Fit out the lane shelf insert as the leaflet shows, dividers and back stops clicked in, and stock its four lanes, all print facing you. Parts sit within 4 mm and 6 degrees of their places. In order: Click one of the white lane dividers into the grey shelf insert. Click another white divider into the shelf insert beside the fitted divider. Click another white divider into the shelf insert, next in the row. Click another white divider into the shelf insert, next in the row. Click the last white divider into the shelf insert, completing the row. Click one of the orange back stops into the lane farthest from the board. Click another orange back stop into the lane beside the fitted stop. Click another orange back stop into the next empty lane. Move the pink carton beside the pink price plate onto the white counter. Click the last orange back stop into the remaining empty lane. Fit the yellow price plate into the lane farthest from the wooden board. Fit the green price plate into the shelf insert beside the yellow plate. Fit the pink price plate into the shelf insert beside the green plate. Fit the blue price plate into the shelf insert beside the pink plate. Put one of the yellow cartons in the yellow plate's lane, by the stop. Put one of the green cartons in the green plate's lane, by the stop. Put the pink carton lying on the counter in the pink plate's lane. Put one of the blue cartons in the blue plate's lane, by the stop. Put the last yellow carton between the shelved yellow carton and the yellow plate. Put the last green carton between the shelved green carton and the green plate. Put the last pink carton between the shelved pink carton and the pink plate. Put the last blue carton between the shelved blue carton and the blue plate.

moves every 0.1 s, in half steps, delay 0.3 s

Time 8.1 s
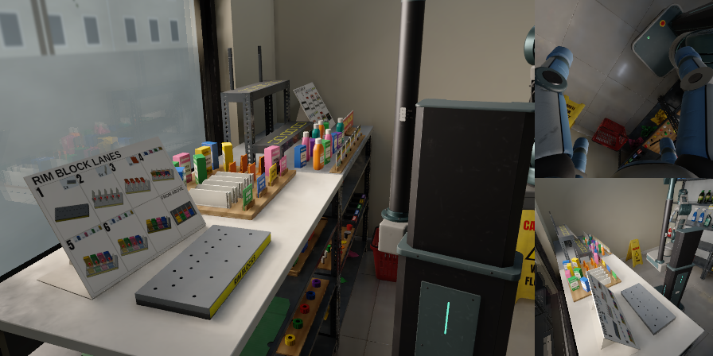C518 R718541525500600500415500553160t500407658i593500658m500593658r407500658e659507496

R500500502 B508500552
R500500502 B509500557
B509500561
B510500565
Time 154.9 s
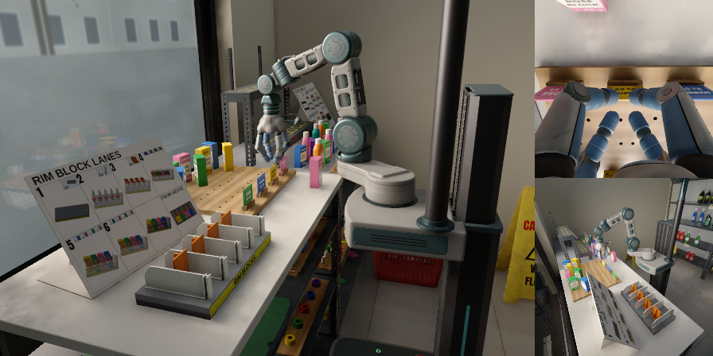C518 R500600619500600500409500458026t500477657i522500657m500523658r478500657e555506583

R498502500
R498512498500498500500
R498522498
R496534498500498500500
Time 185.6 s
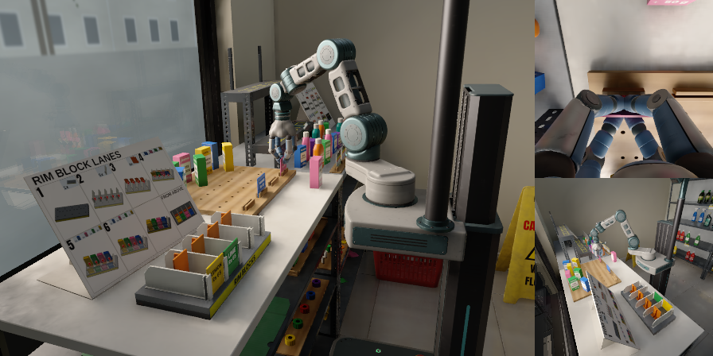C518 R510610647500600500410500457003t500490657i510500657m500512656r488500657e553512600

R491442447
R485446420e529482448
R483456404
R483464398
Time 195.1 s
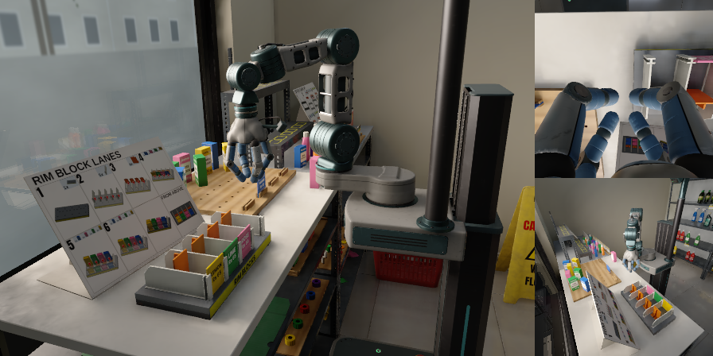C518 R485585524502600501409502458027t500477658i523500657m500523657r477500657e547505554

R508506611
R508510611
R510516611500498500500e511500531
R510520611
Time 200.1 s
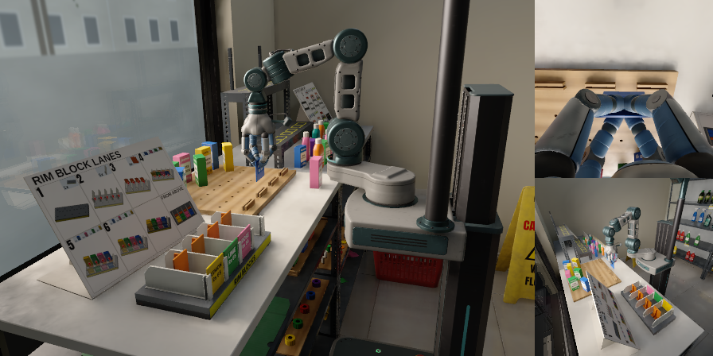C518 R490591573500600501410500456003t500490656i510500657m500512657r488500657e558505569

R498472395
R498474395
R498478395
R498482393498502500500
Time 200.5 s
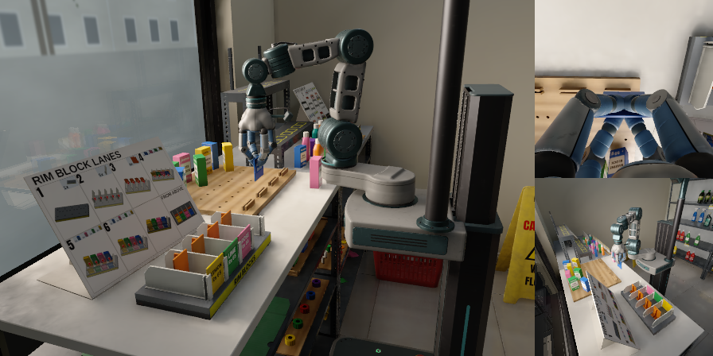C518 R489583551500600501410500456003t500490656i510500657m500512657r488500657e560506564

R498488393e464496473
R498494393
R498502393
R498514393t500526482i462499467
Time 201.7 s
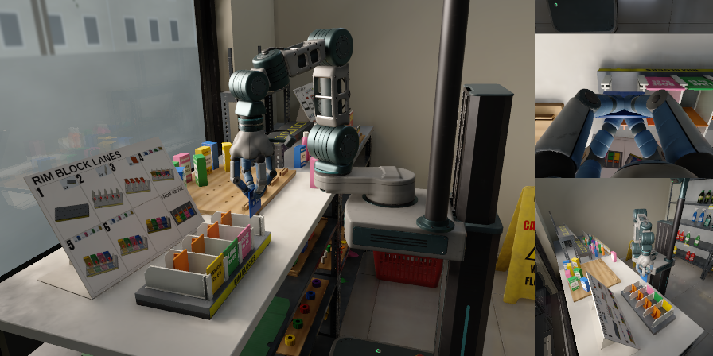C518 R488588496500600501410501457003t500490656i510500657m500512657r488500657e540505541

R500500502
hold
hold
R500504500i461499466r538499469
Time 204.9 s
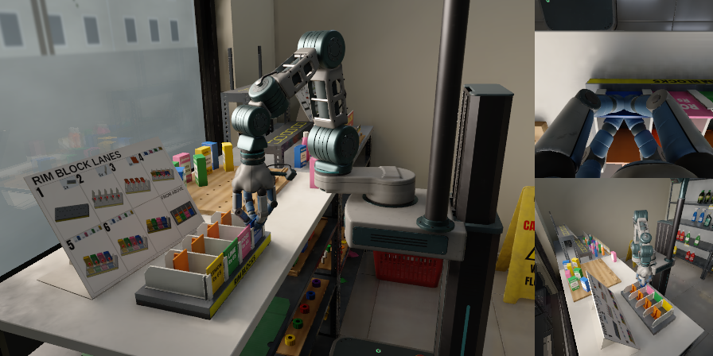C518 R488609496500600501410501457003t500490657i510500657m500512657r488500657e534506536

R500500500t500501499i498500499m500498499r502500499
Rt500498500i502500500m500502500r498500500
Rt500496500i504500500m500504500r496500500
Rt500491500i510500500m500509500r491500500
Rt500489500i511500500m500510500r490500500
Rt500492500
Rt500497500i503500500m500502500r498500500
hold
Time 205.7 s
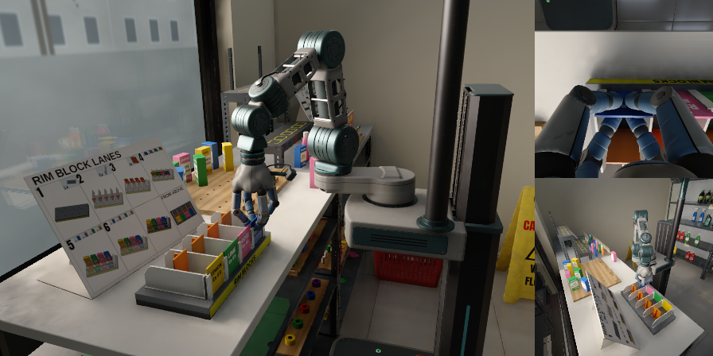C518 R488609496500600501410501457018t500482657i518500657m500519657r481500657e534506536

hold
hold
hold
R500496500
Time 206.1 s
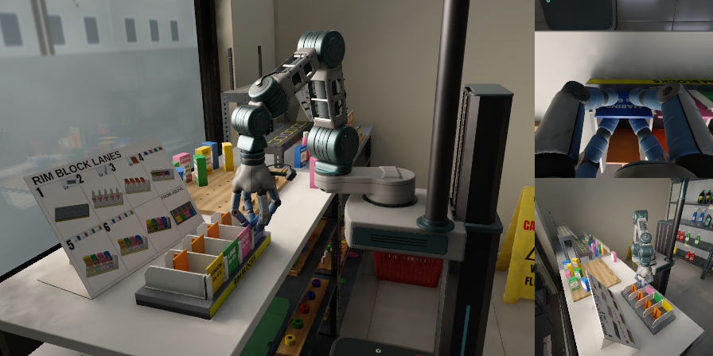C518 R488609496500600501410501457027t500477657i523500657m500523657r477500657e534506536

R500488500
R500474500
R500460500
R500458500
R500466500
R500480500
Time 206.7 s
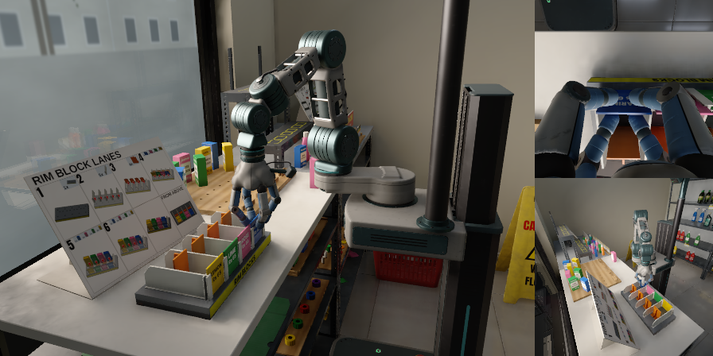C518 R488607496500600501410501457027t500477657i523500657m500523657r477500657e535506537

hold
hold
R500500500
hold
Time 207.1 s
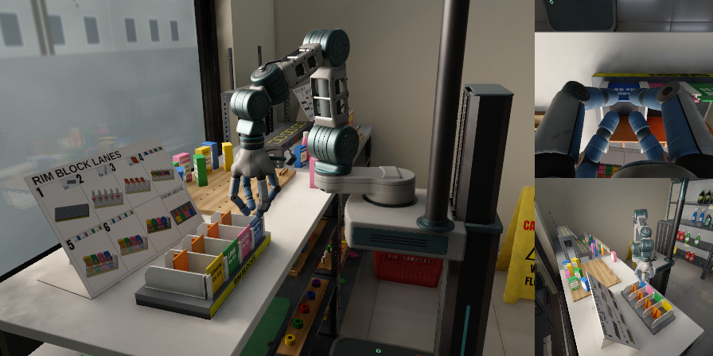C518 R488599496500600501410500457027t500477657i523500657m500523657r477500657e538505539

Rt500500501r500500501
Rt500492504i512500504m500508504r488500504
Rt500470507i539500507m500530507r458500507
Rt500448504i579500494m500554504r431500499
Rt500445497i582500481m500559497r417500479
Rt500461493i560500476m500543493r445500481
Rm500523494
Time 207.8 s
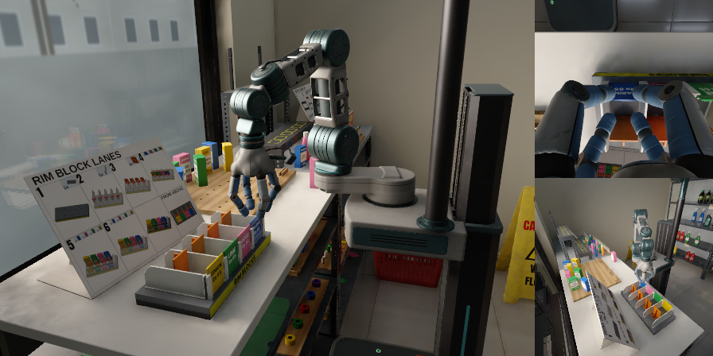C518 R488599496500600501410501457049t500465662i536500662m500533661r463500662e538505539

Ri513500490r487500490
Rt500498499i507500494r489500491
R500498500t500504500m500496500
R500486504t500512500m500488500
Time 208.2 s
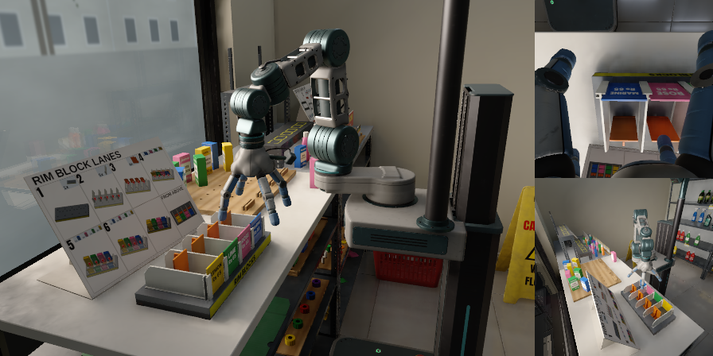C518 R488599496500600501410501457160t500409658i618500644m500590659r387500647e538505539

R499472510t500512500r499500499
R493458533502500500500t500511499m500490499
R488450559502502500500t500511499m500490499
R484452583504502500500t500512500m500489500
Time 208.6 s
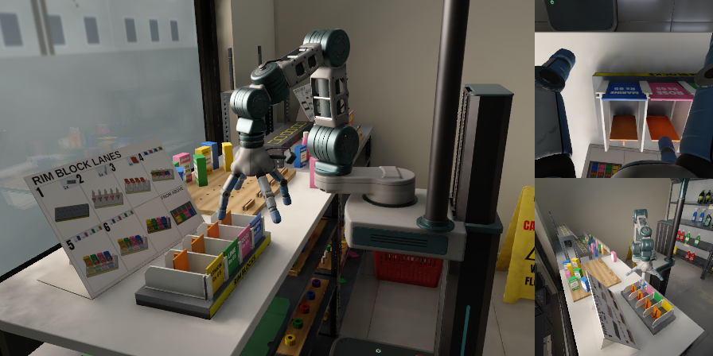C518 R488598496500600501410501457156t500413658i624500638m500588658r376500638e538505539

R481460595506502501500t500513500m500488500
R479470600506504501500t500513500m500488500
R478478604506504503500t500512500m500489500
R480480607508504503500t500512500m500488500
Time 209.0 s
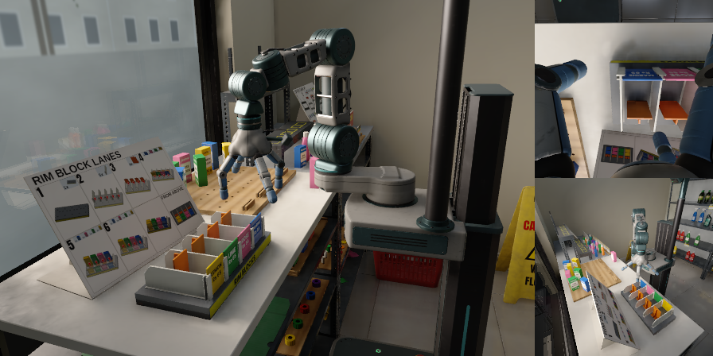C518 R487589505500600502409501458130t500427657i624500638m500576658r376500638e543505546

R480482607508504503500t500512500m500488500
R478484604508504503500t500512500m500488500
R478486606508504503500t500512500m500488500
R480486605510504503500t500512500m500488500
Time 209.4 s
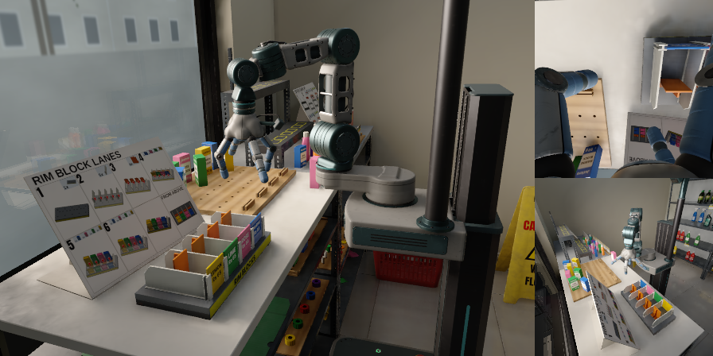C518 R482583526498600506409501460100t500443657i624500638m500562658r376500638e547505554

R480488605510504503500t500510500m500488500
R478488606510504503500t500505500m500488500
R478490608510504503500t500503499i499500501m500495499
R478490606510504503500t500512496i496500504m500483494r504500504
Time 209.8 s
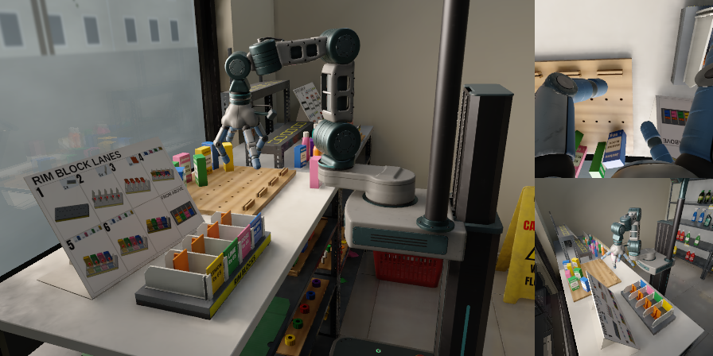C518 R477579552497599511407501462067t500460657i624500638m500546658r376500638e548505558

R480492607510504503500t500503499i499500500m500495498r501500500
R478494606510506505500t500507498i498500502m500486496r504500503
R478494606510506505500t500494503i502500498m500505503r498500498
R478496608510504503500t500494502
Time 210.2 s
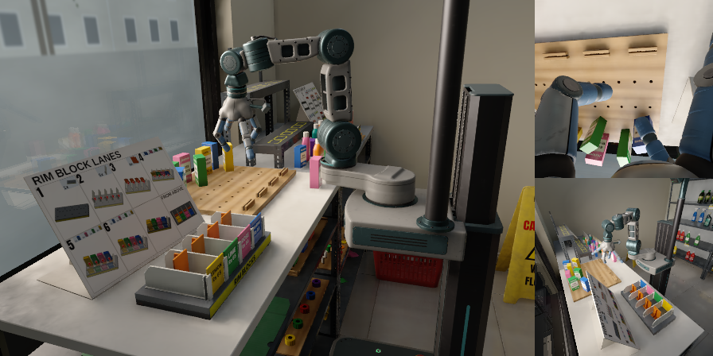C518 R473576574495599516406501465045t500469656i623500639m500533656r377500639e545505562

R478498608508504503500t500494502
R478500608508504503500
R480502609510504505500
R480504607510504505500
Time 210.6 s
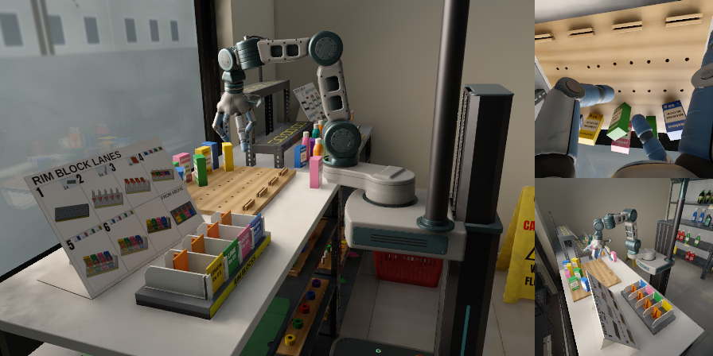C518 R469575594494598521405501468039t500470657i623500639m500528656r378500640e539506566

R480506607508504503500
R478508606508502503500
R476512606508502503500
R478518606506502505500
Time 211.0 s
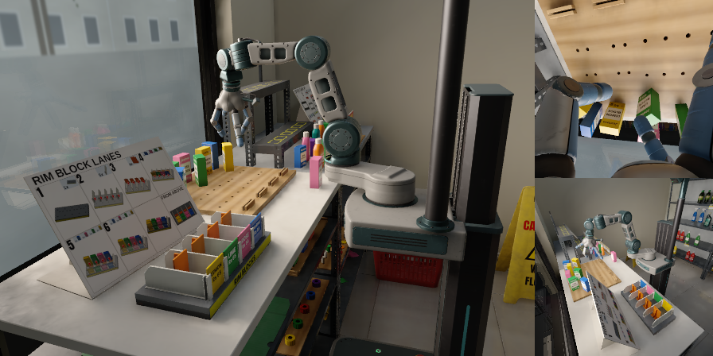C518 R464575617493596526404501470048t500467657i624500638m500533657r376500638e531509573

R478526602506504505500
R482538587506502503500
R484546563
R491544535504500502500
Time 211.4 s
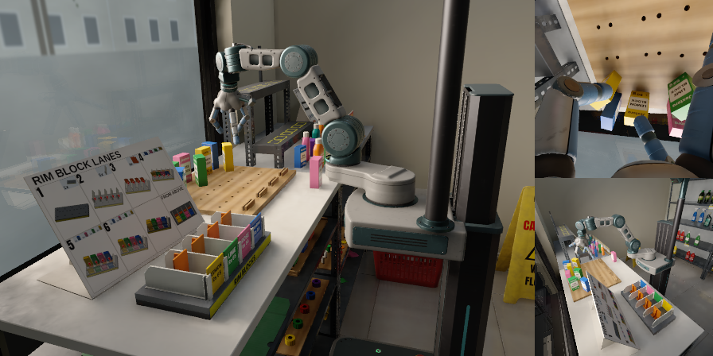C518 R459577643492595530404501472048t500467657i624500638m500533657r376500638e522516583

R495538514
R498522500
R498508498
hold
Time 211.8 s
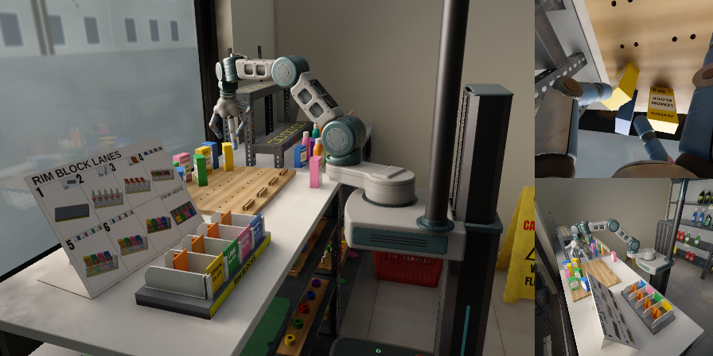C518 R457586657492594532404501474048t500467657i624500638m500533657r376500638e517523592

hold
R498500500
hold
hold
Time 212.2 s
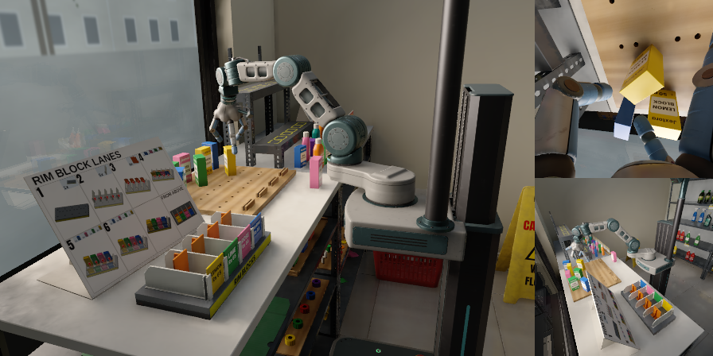C518 R457589657491594533404500474048t500467657i624500638m500533657r376500638e518523592

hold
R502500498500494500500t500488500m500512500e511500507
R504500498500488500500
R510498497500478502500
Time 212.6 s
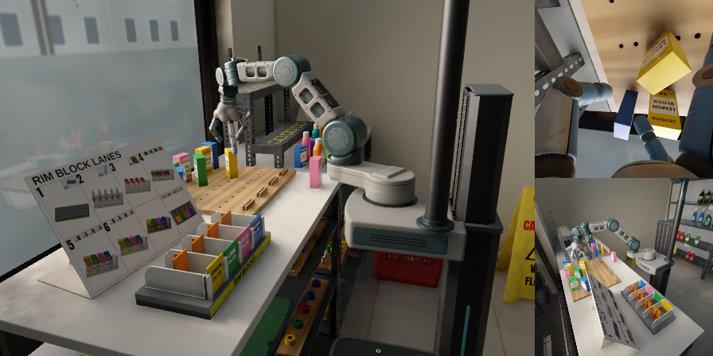C518 R456589657491594533404500474048t500467657i624500638m500533657r376500638e518523592

R509498493500468502500
R511498491500464502500
R511500493500462502500m500501500
R513500493500462502500
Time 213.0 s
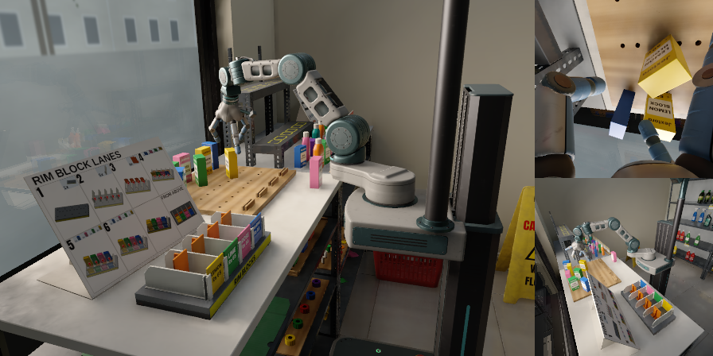C518 R458589657487594532407500462070t500455658i624500638m500544658r376500638e522521593

R513500491500460502500
R513498493500460504500
R511498495500462504500
R513500493500462502500
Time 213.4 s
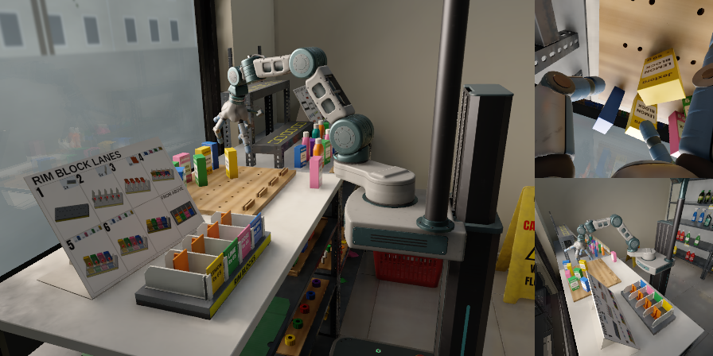C518 R460589655477593528421499438072t500455658i624500638m500545658r376500638e531517595

R511500493500462502500
R511500493500462502500
R513500495500462502500
R513500493500462504500
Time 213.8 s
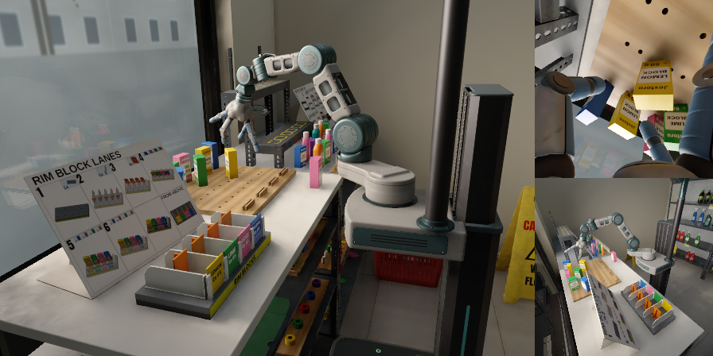C518 R461589653470593522440499420072t500455658i624500638m500545658r376500638e538515597

R511500493500462504500
R511500495500462502500
R511500495500462502500
R511498495500462502500
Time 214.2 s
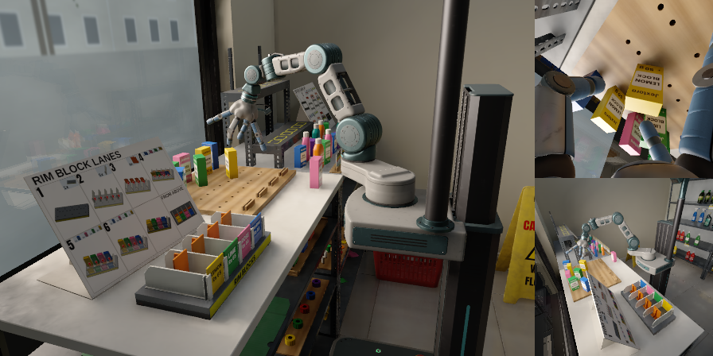C518 R464589651463592511468499405072t500455658i624500638m500545658r376500638e543515600

R511498493500462502500
R511500493500462502500
R511500495500462504500
R511500495500462502500
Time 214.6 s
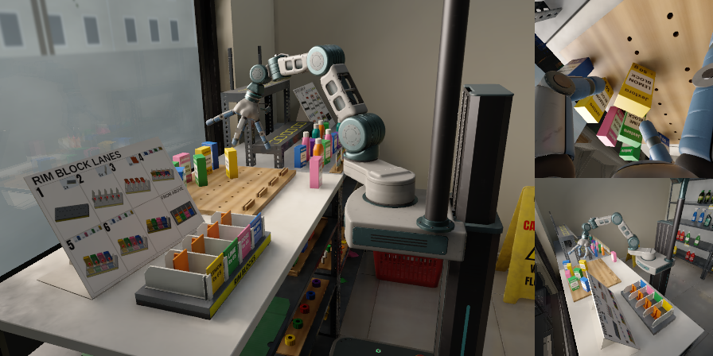C518 R466588650460592501496499400072t500455658i624500638m500545658r376500638e546516604

R511500495500466502500
R507502495500474502500
R506502497500482502500
hold
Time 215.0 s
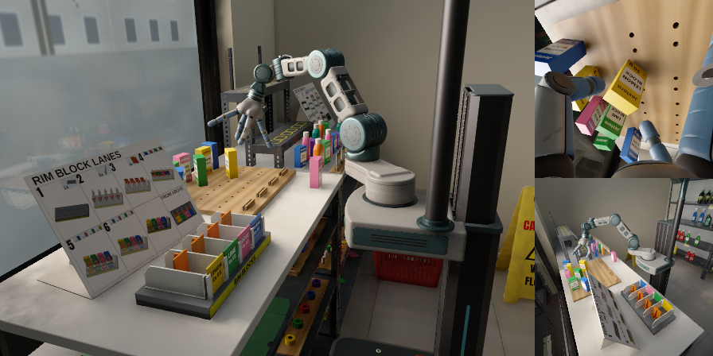C518 R468588648460591490524500403072t500455658i624500638m500545658r376500638e546519610

hold
hold
hold
R488502497
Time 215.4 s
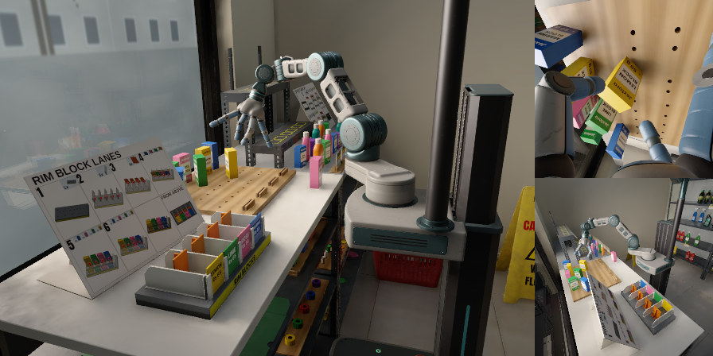C518 R469588648460591486534500406072t500455658i624500638m500545658r376500638e546521613

R477506492
R461516488
R453524486
R463532488
R478534494500502500500
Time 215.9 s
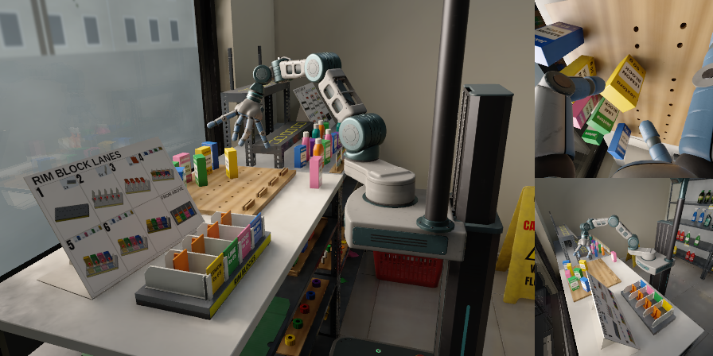C518 R466589647460591486534500406072t500455658i624500638m500545658r376500638e544522613

R492532497
R498526500
R500516500
hold
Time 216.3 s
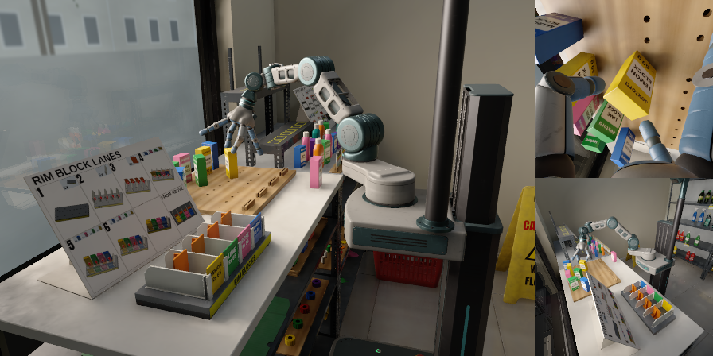C518 R459596645460591485534500406072t500455658i624500638m500545658r376500638e539525613

hold
hold
Rt500510500m500490500
Rt500508498i499500501m500488497r502500502
Rt500503500i500500499m500496500r499500500
